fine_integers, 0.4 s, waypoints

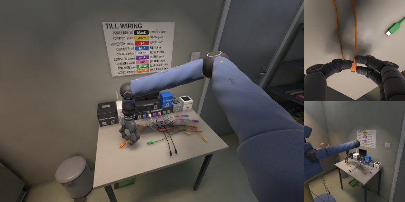R 698 -41 847, -10 11 -99, -79 -62 1, 7, tips 0 -17 159, 15 10 161, -15 15 161. Base. Head -17 32. Camera 143 -30 1497, 81 -25 -54, -29 -96 0
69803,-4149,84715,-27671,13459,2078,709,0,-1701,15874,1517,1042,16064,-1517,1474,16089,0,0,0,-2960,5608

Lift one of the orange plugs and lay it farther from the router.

70957,-6121,94494,-26925,14093,2948,0,0,-698,15273,1517,141,15564,-1517,469,15606,0,8,1,-2958,5609
